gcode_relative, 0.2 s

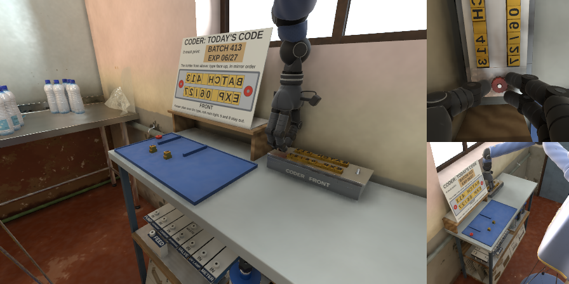R 865 -264 73, 0 1 -100, -100 0 0, 19, tips 0 -21 176, 15 20 177, -15 20 177. Base. Camera 313 -606 320, 58 73 -36, 78 -63 -2

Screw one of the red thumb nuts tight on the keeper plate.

G91 G1 X-0.4 Y-0.2 Z-0.3 A-0.5 B0.4 C19.8 S21.9
M100 (thumb) 0.0 -2.3 1.0
M100 (index) 0.0 2.6 1.2
M100 (middle) 0.0 1.9 1.1
